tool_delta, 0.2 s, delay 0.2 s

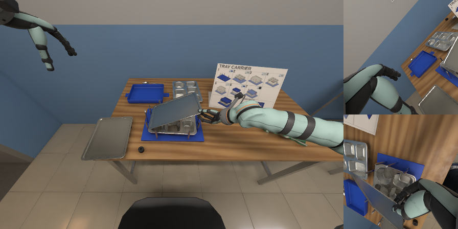R 130 388 361, -80 11 59, 15 99 2, 0, tips 14 33 104, 19 45 104, 2 46 104. L -312 138 335, 0 100 0, 0 0 -100, 81, tips 13 10 103, 18 -89 104, 3 -90 105. Base. Head 0 42. Camera 606, 0 75 67, 100 0 0

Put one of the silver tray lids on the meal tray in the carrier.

R498519518504500496500t503531481i497485493m502490495 L500500500500500500500 B500500500
